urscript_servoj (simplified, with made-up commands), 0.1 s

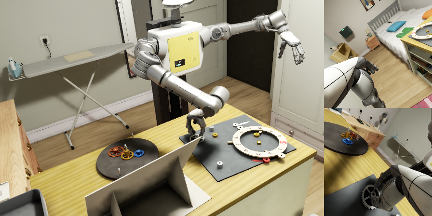R joints 89 48 -107 70 -62 100 11, 583 -254 43, 0 0 -100, -93 -36 0, 27, tips 15 29 134, 26 72 135, 7 72 136, -11 44 71. L joints 14 88 1 135 71 -77 51, 520 417 211, 0 0 -100, -100 0 0, 104, tips 9 10 133, 25 -112 135, 7 -113 135, -11 -113 131. Torso joints 676. Base. Camera 1458 -836 762, -79 38 -48, 48 87 -11
right: servoj([1.5612, 0.8322, -1.8650, 1.2157, -1.0836, 1.7388, 0.1928])
right: rq_move(189)
right: set_thumb([0.015, 0.029, 0.134])
right: set_index([0.026, 0.072, 0.135])
right: set_middle([0.007, 0.072, 0.136])
right: set_ring([-0.011, 0.044, 0.071])
left: servoj([0.2424, 1.5390, 0.0151, 2.3522, 1.2361, -1.3387, 0.8829])
left: rq_move(0)
left: set_thumb([0.009, 0.010, 0.133])
left: set_index([0.025, -0.112, 0.135])
left: set_middle([0.007, -0.113, 0.135])
left: set_ring([-0.011, -0.113, 0.131])
set_torso([0.676])
set_base([0.000, 0.000, 0.0000])

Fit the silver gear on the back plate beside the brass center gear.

right: servoj([1.5590, 0.8342, -1.8654, 1.2162, -1.0858, 1.7367, 0.1906])
right: rq_move(188)
right: set_index([0.026, 0.072, 0.136])
right: set_ring([-0.011, 0.044, 0.070])
set_base([0.000, 0.000, -0.0001])
